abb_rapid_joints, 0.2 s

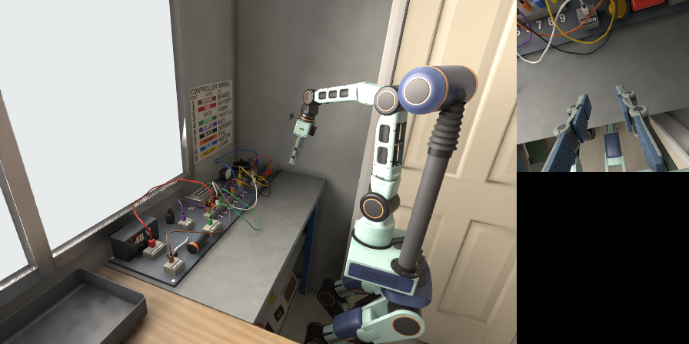R joints 23 -1 -9 104 7 67 -35, 408 -199 205, 20 1 -98, 1 -100 -1, 40. Torso joints 231. Base. Camera 87 1017 678, 35 -85 -40, -92 -39 3
MoveAbsJ [22.6,-0.6,-9.4,103.7,7.1,67.3,-34.7], vmax, fine, tool0;
g_MoveTo 39.9;
Set_torso [230.6];
Set_base [0.0,0.0,0.0];

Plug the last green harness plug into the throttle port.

MoveAbsJ [25.9,-2.5,-13.2,106.1,10.5,64.3,-43.2], vmax, fine, tool0;
Set_base [-0.1,0.0,0.0];
